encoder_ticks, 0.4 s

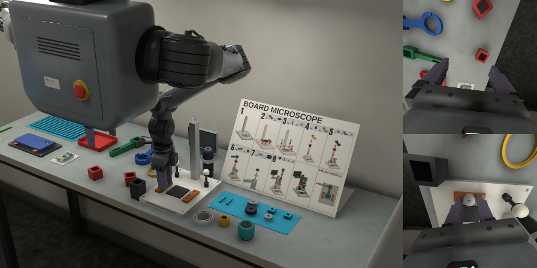R joints 74 -7 -125 85 -56 -13 -101, 320 56 36, 0 0 -100, 97 24 0, 34. L joints 86 67 -121 123 -61 -20 -130, 315 326 139, 0 0 -100, -100 3 0, 94. Torso joints 511. Base. Camera -789 -844 914, 74 50 -44, 55 -83 -2
2892,1963,628,3012,1407,1903,902,34,3023,2810,675,3453,1357,1823,571,94,511,0,0,2048

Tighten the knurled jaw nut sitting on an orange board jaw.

2918,1936,590,3004,1440,1934,334,12,3022,2810,674,3452,1358,1823,570,94,511,0,0,2048
